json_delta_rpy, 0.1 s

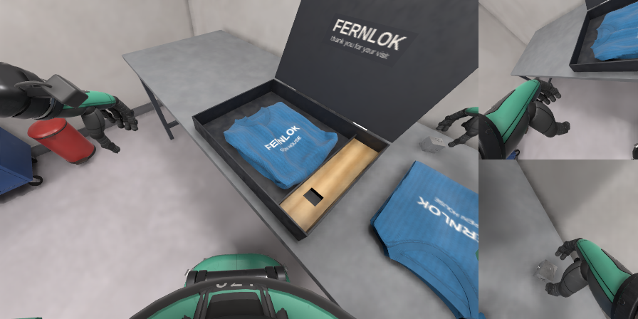R 493 -735 72, 0 0 -100, 94 -34 0, 62, tips 15 8 124, 23 85 126, 6 85 125, -10 40 66, -21 39 60. L 418 252 186, -1 0 -100, -99 17 1, 55, tips 15 -12 124, 21 -82 125, 4 -82 125, -13 -82 122, -27 -84 109. Base. Camera 145 -4 460, 58 -3 -81, -5 -100 1

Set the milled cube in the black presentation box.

{"right": {"position": {"x": 0.6, "y": 0.6, "z": -5.4}, "rotation": {"roll": 0.0, "pitch": -0.2, "yaw": -0.2}, "grip": 0.59, "thumb": {"thumb_x": 0.0, "thumb_y": 4.9, "thumb_z": 0.0}, "index": {"index_x": 0.0, "index_y": -2.4, "index_z": 0.0}, "middle": {"middle_x": 0.0, "middle_y": -2.3, "middle_z": -0.5}, "ring": {"ring_x": 0.0, "ring_y": -0.1, "ring_z": -0.9}, "little": {"little_x": -0.1, "little_y": 0.5, "little_z": -0.9}}}
